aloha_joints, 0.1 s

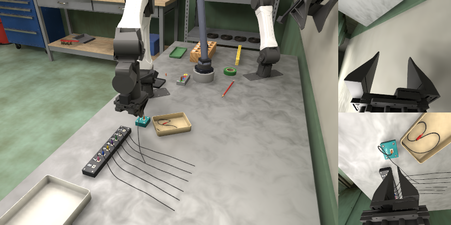R joints -24 1 116 60 90 17, 283 -385 64, 4 -2 -100, 65 76 1, 15. L joints 10 -38 105 55 87 11, 298 244 297, 82 -18 -54, 10 98 -18, 75. Camera 980 -538 542, -78 29 -56, 34 94 1
[0.166, -0.655, 1.828, 0.967, 1.527, 0.185, 1.00, -0.411, 0.018, 2.031, 1.048, 1.578, 0.294, 0.20]

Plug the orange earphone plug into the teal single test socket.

[0.166, -0.655, 1.828, 0.967, 1.527, 0.185, 1.00, -0.430, 0.065, 1.878, 1.136, 1.578, 0.276, 0.20]
